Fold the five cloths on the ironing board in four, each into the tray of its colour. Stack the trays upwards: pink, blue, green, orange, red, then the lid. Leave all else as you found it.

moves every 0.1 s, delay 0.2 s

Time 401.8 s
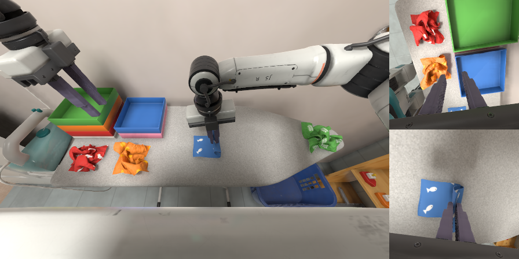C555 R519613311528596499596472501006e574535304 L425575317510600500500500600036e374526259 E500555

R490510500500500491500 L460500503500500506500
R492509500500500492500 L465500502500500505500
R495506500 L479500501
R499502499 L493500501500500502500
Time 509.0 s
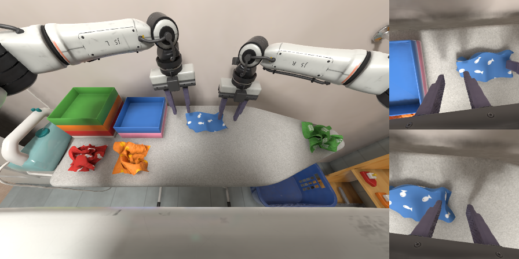C555 R539612340496600499599504491055e600538295 L490602339507600499599493514043e421532301 E500555

R505491499497513499500 L500500499497486502500
R504494499497515500500 L501500499498486500500
R504495498498516501500 L502501498498486499500e500498500
R504496497498517502496 L503501497498485498500
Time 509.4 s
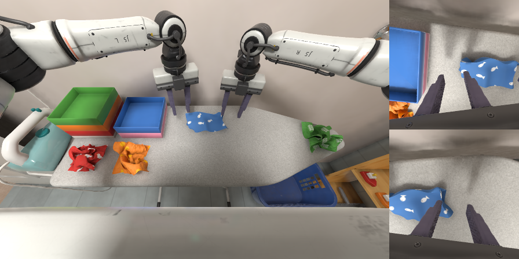C555 R541607340498600495596501470052e600536295 L490602338502600495593500536043e425532301 E500555

R503496497498518502500 L503501497498485498500
R503497496497518501500 L503501497498485499500
R502497496497517501500 L503501497498484499500
R502498497498517501496 L504501497497484498500
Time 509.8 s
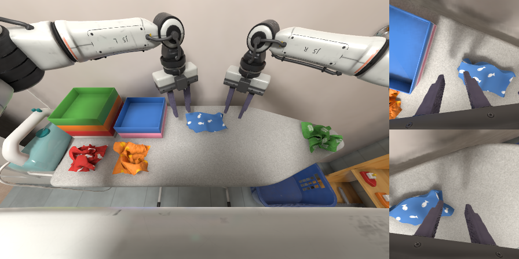C555 R542606339494600493586501449048e603536294 L491603337505600493584499554043e424532301 E500555

R501498497498518502500 L504502497497485498500
R501499497497518502500 L504502497498485498500
R500500498498518502500 L504502498499484498500
R499500499499518501500 L503501499499482498500
